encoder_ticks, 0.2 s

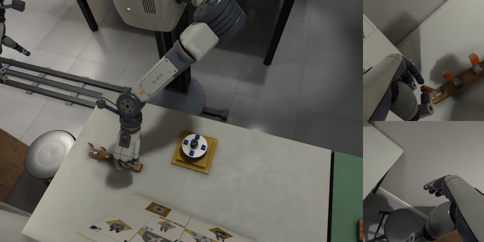R joints 96 58 -69 112 -106 91 -129, 541 -253 291, 0 0 -100, 100 0 0, 96, tips 15 -12 123, 21 106 124, 4 106 125, -13 107 122, -28 104 102. L joints 115 24 -138 92 71 -39 81, 656 145 83, 0 1 -100, -100 0 0, 8, tips 17 -30 106, 18 -62 108, 6 -43 74, -10 -40 66, -21 -39 60. Torso joints 628. Camera 850 448 834, -44 -21 -87, -32 94 -7
3143,2712,1265,3326,836,3081,579,96,15,-12,123,21,106,124,4,106,125,-13,107,122,-28,104,102,3362,2320,480,3090,2860,1599,2972,8,17,-30,106,18,-62,108,6,-43,74,-10,-40,66,-21,-39,60,628

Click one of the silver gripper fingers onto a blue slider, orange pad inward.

3142,2712,1265,3327,836,3080,580,96,15,-12,123,21,106,124,4,106,125,-13,107,122,-28,104,102,3343,2331,501,3089,2840,1586,2970,4,17,-32,106,18,-57,108,6,-43,74,-10,-40,65,-21,-39,60,628
